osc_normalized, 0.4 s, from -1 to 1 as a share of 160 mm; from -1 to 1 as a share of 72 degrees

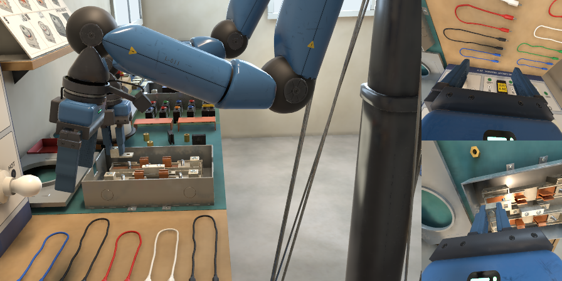R 552 -75 92, -1 0 -100, -100 1 1, 22. L 526 306 202, 24 5 -97, -1 100 5, 94. Base. Camera 303 926 475, 0 -94 -35, -100 1 -3

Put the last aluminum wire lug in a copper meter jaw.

[0.006, 0.014, -0.045, 0.000, 0.000, 0.000, 1.00, 0.000, 0.000, 0.000, 0.000, 0.000, 0.000, -1.00, 0.000, 0.000, 0.000]
